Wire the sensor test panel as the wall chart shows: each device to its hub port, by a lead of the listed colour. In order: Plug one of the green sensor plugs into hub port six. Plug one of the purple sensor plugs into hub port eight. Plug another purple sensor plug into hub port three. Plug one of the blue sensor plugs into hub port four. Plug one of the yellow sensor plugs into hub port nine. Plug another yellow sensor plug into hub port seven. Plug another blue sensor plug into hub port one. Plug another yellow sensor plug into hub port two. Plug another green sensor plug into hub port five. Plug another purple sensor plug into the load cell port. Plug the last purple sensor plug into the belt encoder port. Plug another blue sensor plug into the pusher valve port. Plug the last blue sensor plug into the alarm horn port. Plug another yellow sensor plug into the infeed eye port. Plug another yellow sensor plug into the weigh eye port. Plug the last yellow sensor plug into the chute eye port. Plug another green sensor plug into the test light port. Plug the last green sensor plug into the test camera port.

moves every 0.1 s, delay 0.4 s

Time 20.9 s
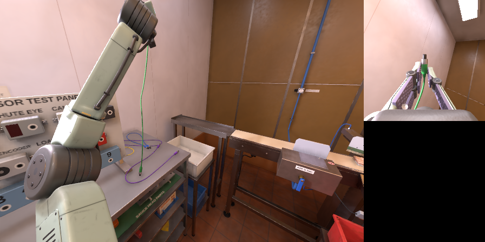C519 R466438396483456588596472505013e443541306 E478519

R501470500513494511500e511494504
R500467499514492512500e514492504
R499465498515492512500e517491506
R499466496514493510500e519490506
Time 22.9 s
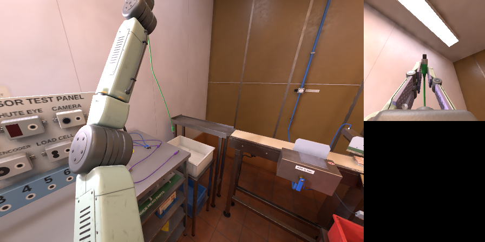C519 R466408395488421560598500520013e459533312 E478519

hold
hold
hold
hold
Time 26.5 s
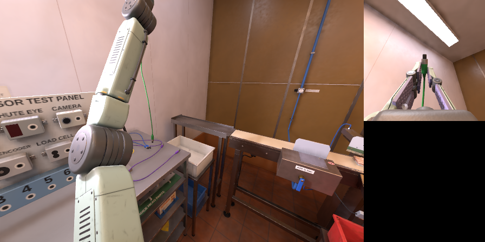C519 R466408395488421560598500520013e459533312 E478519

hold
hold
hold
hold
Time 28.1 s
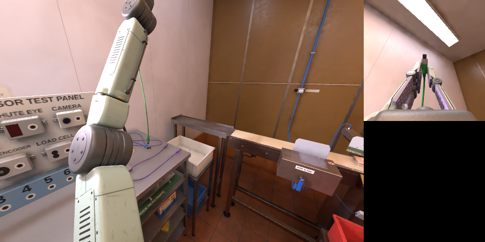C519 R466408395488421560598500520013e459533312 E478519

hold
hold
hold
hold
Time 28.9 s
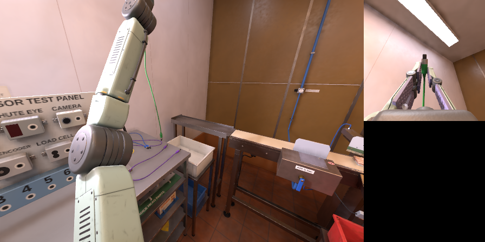C519 R466408395488421560598500520013e459533312 E478519

hold
hold
hold
hold
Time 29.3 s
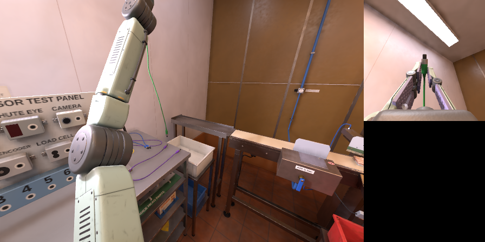C519 R466408395488421560598500520013e459533312 E478519

hold
hold
hold
hold
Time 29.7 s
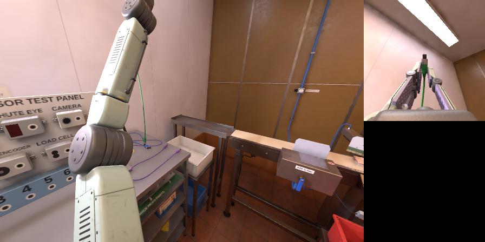C519 R466408395488421560598500520013e459533312 E478519

hold
hold
hold
hold
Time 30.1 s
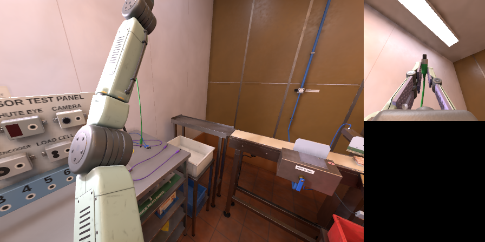C519 R466408395488421560598500520013e459533312 E478519

hold
hold
hold
hold
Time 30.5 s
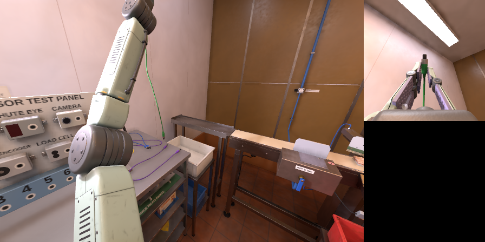C519 R466408395488421560598500520013e459533312 E478519

hold
hold
hold
hold
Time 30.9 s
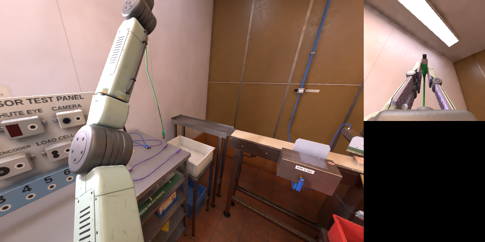C519 R466408395488421560598500520013e459533312 E478519

hold
hold
hold
hold
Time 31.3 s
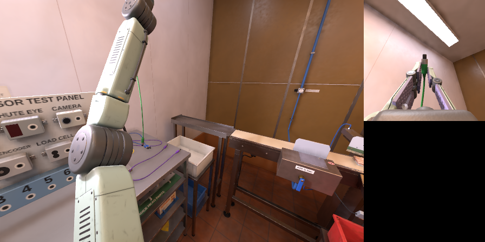C519 R466408395488421560598500520013e459533312 E478519

hold
hold
hold
hold
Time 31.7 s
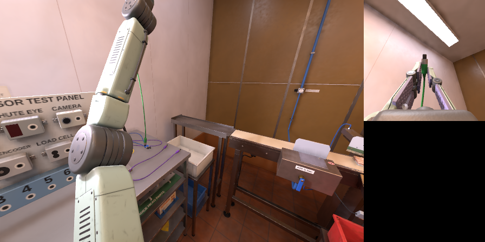C519 R466408395488421560598500520013e459533312 E478519

hold
hold
hold
hold
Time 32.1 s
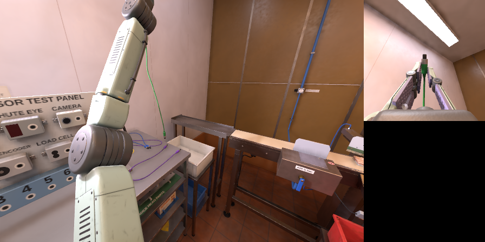C519 R466408395488421560598500520013e459533312 E478519

hold
hold
R500499499
R500499497
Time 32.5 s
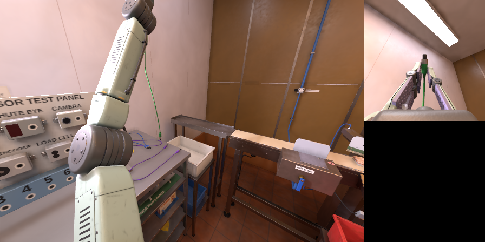C519 R466408395488421560598500520013e459533312 E478519

R500498494500501499500e498501500
R500497489499502499500e496502499
R501496484498502498500e493501496
R501495477498503497500e491500494
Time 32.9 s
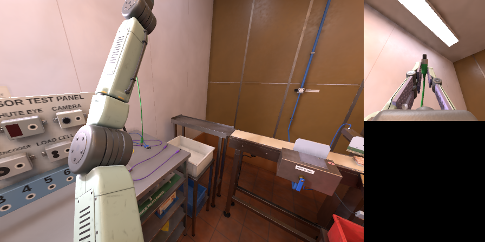C519 R466408395488421560598500520013e459533312 E478519

R500494471498504496500e490501494
R499496467497504496500e486501491
R498497463496505496500e487502493
R497499457496506495500e487504494
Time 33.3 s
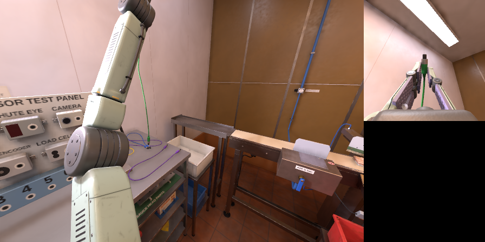C519 R466407389487423562598498517013e457534311 E478519

R495502453495506493500
R493506449494506492500
R491509447493506492500
R490514446492507492500
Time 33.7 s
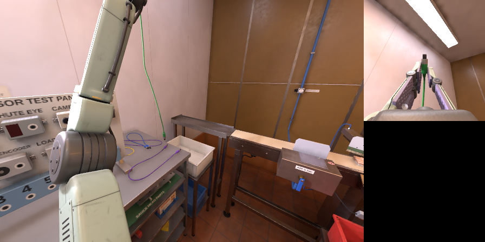C519 R465405375487427567599493510013e452534308 E478519

R489518446490507491500e482497480
R488523446488506490500e483495478
R488527447486506490500e486493477
R488533451484506490500e488493477
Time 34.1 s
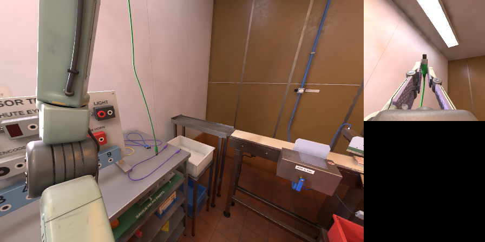C519 R462410350486436575598481502013e443536302 E478519

R488538456481505490500e487491471
R488544460478504490500e488490470
R489549463475504490500e484491460
R490554469473504490500e478494448
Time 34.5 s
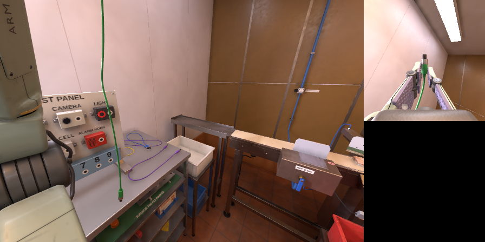C519 R458419331486450585595469497013e438535295 E478519

R490557476471504490500e477498441
R490561483469504491500e480501441
R491562490468504492500e484504445
R492563496469504492500e488505448
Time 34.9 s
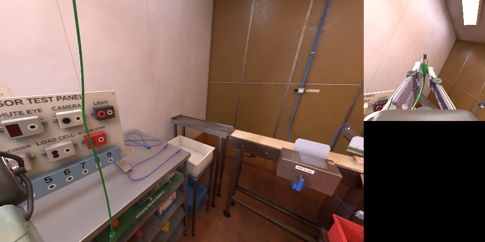C519 R453438314486480597590456503013e432532283 E478519

R493562500470504492500e492506452
R492564504470503493500e495507460
R491562506471503494500e496507476
R491563510472503494500e495509486
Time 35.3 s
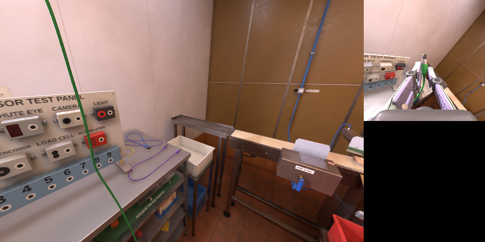C519 R450464308491523597584450520013e423533259 E478519

R491561512474502495500e495509491
R490560512477501496500e495509491
R490559512478500497500e496508491
R488560514479499497500e497507490
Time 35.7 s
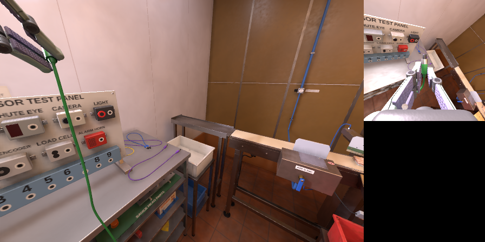C519 R446490310498561579581454537013e420536243 E478519

R487558514481498498500e499504491
R485557514483497499500e497507496
R484557514484497500500e497507498
R482557514486496500500e495509501
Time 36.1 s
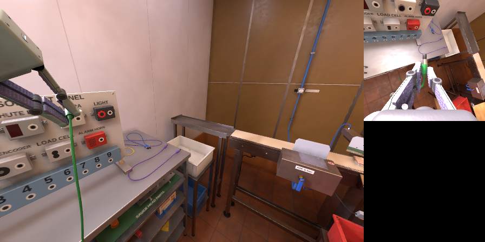C519 R442519316503585552578465552013e417541238 E478519

R481556513487495501500e494511504
R479557513489494503500e492514506
R478555513491494504500e493514506
R477553512492493504500e493515505
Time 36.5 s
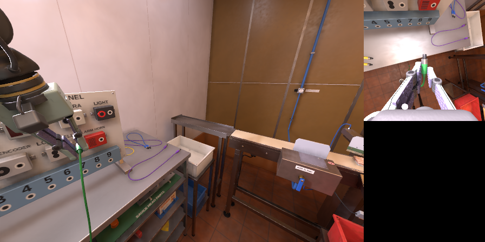C519 R435542321503595531575478562013e416544237 E478519

R475552512494492505500e493516505
R473550512496492506500e494514503
R473544511497493506500e495513502
R478530509499495504500e496510502
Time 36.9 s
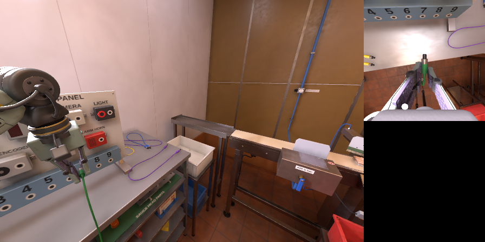C519 R427563326498598518571489570013e413549239 E478519

R484518508500497503500e497507502
R490508505501498502500
R495504502
R498501501
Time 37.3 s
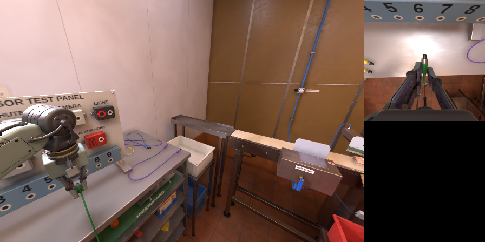C519 R416583331489599510564499577013e411554241 E478519

hold
hold
hold
hold
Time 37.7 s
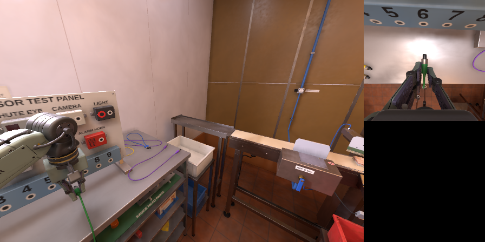C519 R413587332487599511562500579013e410557241 E478519

hold
hold
hold
hold
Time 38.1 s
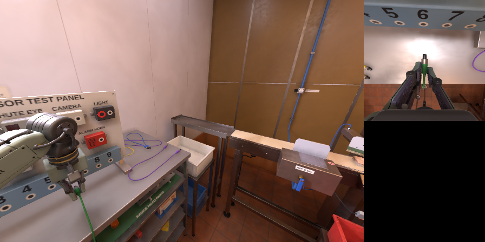C519 R413587333487599511562500579013e410557241 E478519

hold
hold
hold
hold
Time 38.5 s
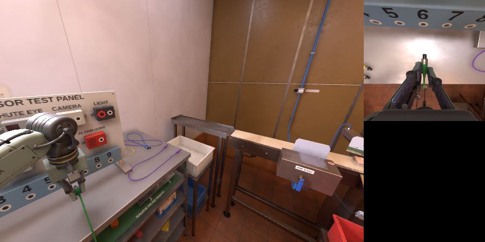C519 R413587333487599511562500579013e410557241 E478519

hold
hold
hold
hold
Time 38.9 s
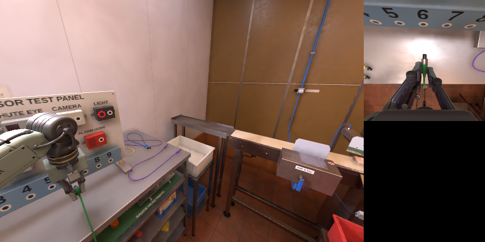C519 R413587333487599511562500579013e410557241 E478519

hold
hold
hold
hold
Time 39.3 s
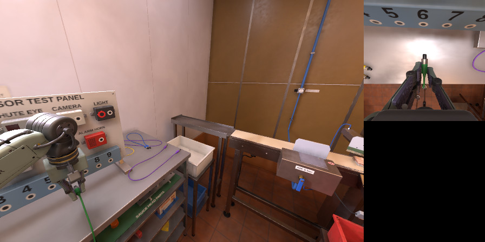C519 R413587333487599511562500579013e410557241 E478519

R495500503
R490500506
R483500511499501500500
R478500515
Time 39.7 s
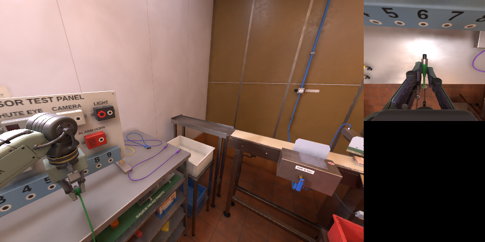C519 R413587333487599511562500579013e410557241 E478519

R477500516
R480500515500501500500
R485500511e501498510
R490500508
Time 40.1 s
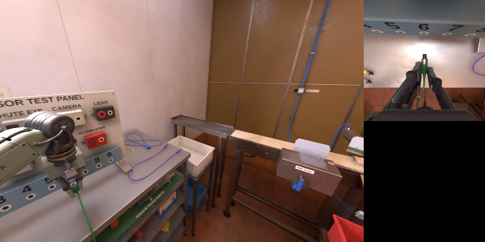C519 R406587337487599510562500578013e410557246 E478519

R494500505
R496500503
R497500502
hold
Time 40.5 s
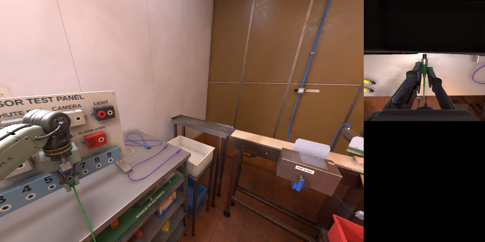C519 R400587341488599510563500578013e410557250 E478519

hold
hold
R497500503
R494500505
